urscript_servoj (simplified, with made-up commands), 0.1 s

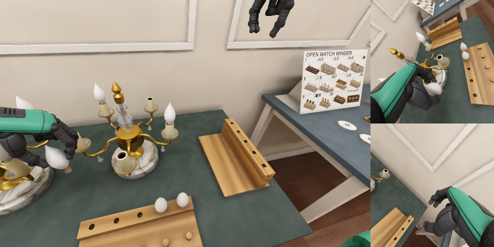R joints 137 62 -92 85 97 -86 13, 536 -329 464, 1 1 -100, 98 20 1, 44, tips 15 17 124, 24 76 125, 6 76 125, -10 40 66, -21 39 60. L joints 89 79 -69 124 108 -66 -20, 413 192 242, -2 -1 -100, -44 90 0, 27, tips 15 -25 124, 24 -68 125, 6 -68 125, -10 -42 56, -22 -42 51. Torso joints 220. Base. Head -14 32. Camera 154 -22 518, 73 -21 -65, -24 -97 4
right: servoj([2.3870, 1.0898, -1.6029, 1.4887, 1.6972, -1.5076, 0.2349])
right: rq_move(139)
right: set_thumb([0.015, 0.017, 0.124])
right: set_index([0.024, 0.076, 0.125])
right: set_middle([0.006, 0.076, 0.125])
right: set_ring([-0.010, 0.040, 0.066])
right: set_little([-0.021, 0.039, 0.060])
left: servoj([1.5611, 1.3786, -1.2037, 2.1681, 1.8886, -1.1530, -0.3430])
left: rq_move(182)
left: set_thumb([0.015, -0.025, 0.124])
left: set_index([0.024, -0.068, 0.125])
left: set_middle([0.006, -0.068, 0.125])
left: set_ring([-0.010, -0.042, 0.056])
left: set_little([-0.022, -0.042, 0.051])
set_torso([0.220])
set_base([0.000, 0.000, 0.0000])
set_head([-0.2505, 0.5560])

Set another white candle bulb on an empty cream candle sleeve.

right: rq_move(137)
right: set_index([0.023, 0.077, 0.125])
left: servoj([1.5955, 1.3718, -1.1886, 2.1979, 1.7019, -1.1413, 0.0442])
left: rq_move(221)
left: set_thumb([0.016, -0.039, 0.121])
left: set_index([0.023, -0.061, 0.124])
left: set_middle([0.006, -0.060, 0.123])
left: set_ring([-0.011, -0.042, 0.057])
left: set_little([-0.021, -0.041, 0.052])
set_base([0.000, 0.000, -0.0002])
